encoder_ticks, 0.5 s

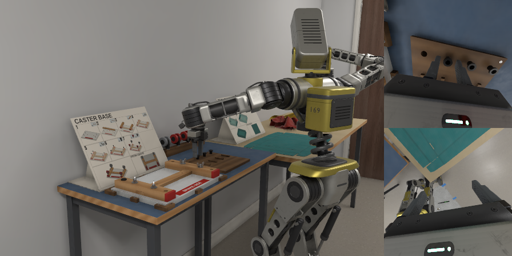R joints 23 109 0 114 -63 104 -156, 292 -408 319, 0 0 -100, 0 -100 0, 110. L joints 61 55 -71 98 73 -87 63, 447 281 37, 0 0 -100, 38 -92 0, 36. Torso joints 400. Base. Camera -991 1247 506, 82 -53 -19, -54 -84 0
2314,3289,2046,3350,1328,3226,269,110,2739,2671,1239,3161,2878,1061,2768,36,400,0,0,2048

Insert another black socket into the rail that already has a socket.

2314,3289,2046,3350,1327,3226,269,110,2739,2671,1238,3164,2873,1060,2772,0,400,0,0,2048
